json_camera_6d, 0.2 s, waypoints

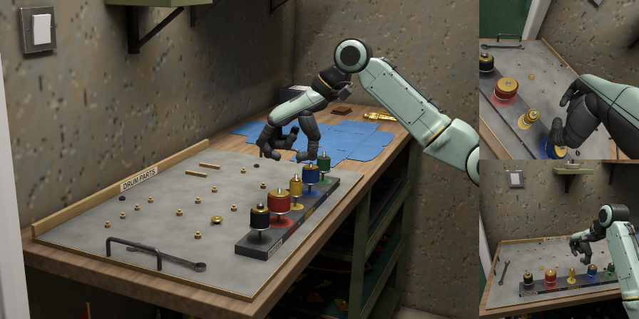R 105 5 1272, -1 95 32, -98 -6 17, 16, tips 22 31 128, 23 81 130, 8 52 89, -13 48 79. Base. Camera 514, 1 -95 -31
{"arm": {"position": [0.105, 0.005, 1.272], "rotation": [-0.184, 0.309, -0.933, -0.983, -0.064, 0.172], "gripper": 0.016, "thumb": [0.022, 0.031, 0.128], "index": [0.023, 0.081, 0.130], "middle": [0.008, 0.052, 0.089], "ring": [-0.013, 0.048, 0.079]}, "base": [0.000, 0.000, 0.000]}

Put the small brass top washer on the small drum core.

{"arm": {"position": [0.058, 0.024, 1.248], "rotation": [-0.235, 0.298, -0.925, -0.972, -0.085, 0.220], "gripper": 0.018, "thumb": [0.022, 0.030, 0.129], "index": [0.023, 0.083, 0.131], "middle": [0.008, 0.052, 0.089], "ring": [-0.013, 0.048, 0.079]}, "base": [0.000, 0.000, 0.000]}
